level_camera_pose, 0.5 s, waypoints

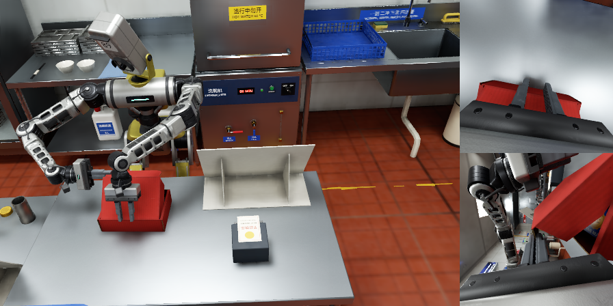R -499 908 1068, 100 0 -4, -1 96 -29, 2. L -408 967 900, -1 94 -34, -100 0 4, 30. Base. Camera 1867, -3 61 79, 100 5 0
R375727517600500496499596471002 L398742475499594466400500504030 B500500500

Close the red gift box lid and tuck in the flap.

R375727518600500495499598479000
